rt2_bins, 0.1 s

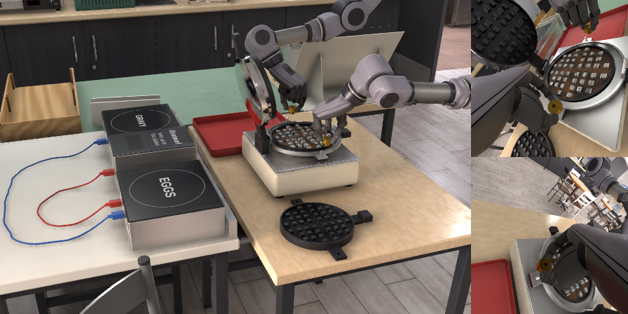R 483 -103 156, 1 0 -100, -75 67 0, 11, tips 14 29 124, 22 63 125, 5 45 63, -12 43 56, -28 40 51. L 474 132 154, 0 0 -100, -80 60 0, 9, tips 14 -31 124, 22 -64 125, 5 -45 63, -12 -43 56, -28 -40 52. Base. Camera 1037 1306 747, -23 -86 -45, -97 26 0

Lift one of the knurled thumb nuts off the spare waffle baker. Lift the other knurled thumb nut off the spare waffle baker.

0 120 127 128 128 129 112 255 128 130 128 128 126 128 128 128 128 128 128 128 128 128 128 120 128 128 128 128 101 255 128 128 128 128 128 128 128 128 128 128 128 128 128 128 128 128 128 128
